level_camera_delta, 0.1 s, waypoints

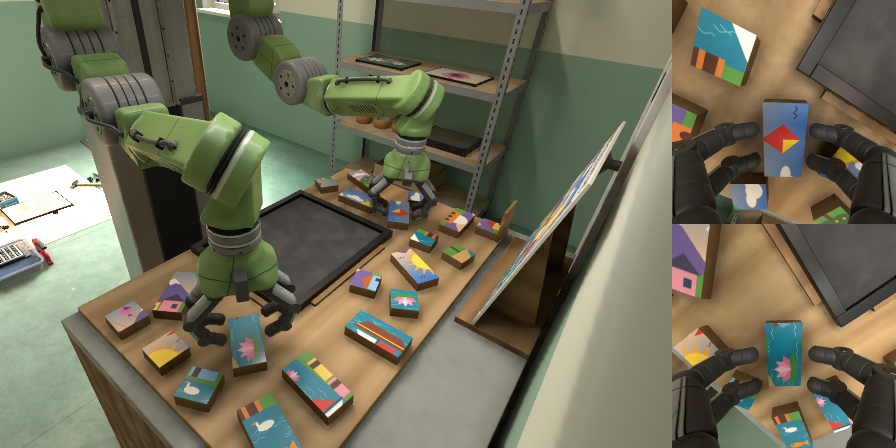R -102 425 372, 0 100 0, 96 0 29, 48, tips 18 -32 131, 18 32 130, -18 32 130, -18 -32 130. L 160 449 733, 0 100 0, -99 0 16, 48, tips 18 32 131, 18 -32 131, -18 -32 131, -18 32 131. Base. Camera 1323, 3 55 83, 100 -5 0

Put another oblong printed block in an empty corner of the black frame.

R500500500501500500501t500500500i500500500m500501500r500500500 L500500500500502500490t500496500i500505500m500505500r500495500 B500500500
